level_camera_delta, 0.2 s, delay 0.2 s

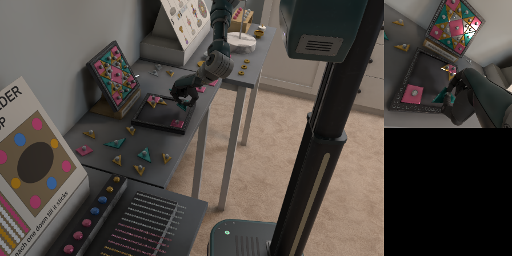R 28 791 1199, -4 100 2, -85 -4 53, 2, tips 18 34 106, 19 57 108, 6 45 65, -10 41 58, -22 42 52. Base. Camera 1640, 5 60 80, 100 -8 0

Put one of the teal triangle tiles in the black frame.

R499508489500508500498t500503499i500496498m500500500r500500500l501499501 B500500500
